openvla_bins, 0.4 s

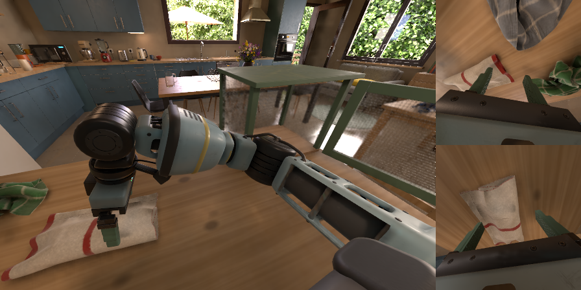R -217 152 327, -25 84 49, 27 55 -79, 110. L -493 175 233, 9 71 70, -91 -24 35, 66. Base. Head -25 35. Camera 1215, 0 -82 -57

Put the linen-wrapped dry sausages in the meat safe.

128 128 128 128 128 128 255 128 128 128 128 128 128 153 152 149 131 128 128
